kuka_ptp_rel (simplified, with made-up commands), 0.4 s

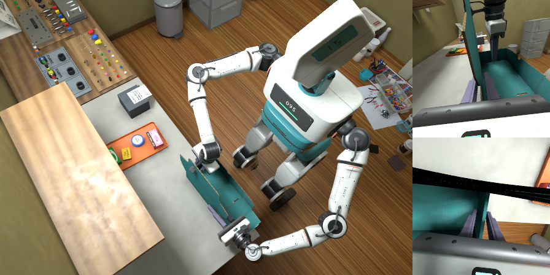R joints 93 18 -109 88 -92 84 -110, 472 -116 830, 1 -22 -98, 1 -98 22, 30. L joints 59 36 -78 58 -29 64 -103, 544 71 854, 0 -95 -31, -100 0 0, 19. Torso joints 342. Base. Camera 807 281 2120, -31 -34 -89, -80 60 4

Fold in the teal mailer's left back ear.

R: PTP_REL {A1 -0.02, A2 0.42, A3 0.24, A4 0.17, A5 0.17, A6 -0.29, A7 0.08}
R: GRIP(31.6)
L: PTP_REL {A1 -0.04, A2 0.44, A3 0.09, A4 0.25, A5 0.02, A6 0.20, A7 -0.04}
L: GRIP(19.6)
